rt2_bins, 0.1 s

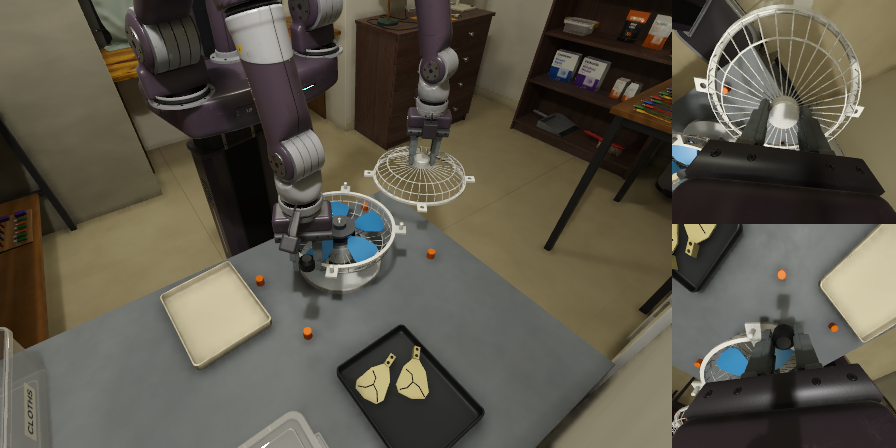R 434 -205 142, 0 -1 -100, -67 -75 1, 28. L 393 222 147, -1 0 -100, 79 61 -1, 41. Base. Camera 783 -473 632, -52 52 -68, 71 70 -2

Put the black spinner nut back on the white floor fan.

0 122 147 130 128 128 158 254 128 128 128 128 128 128 171 128 128 128
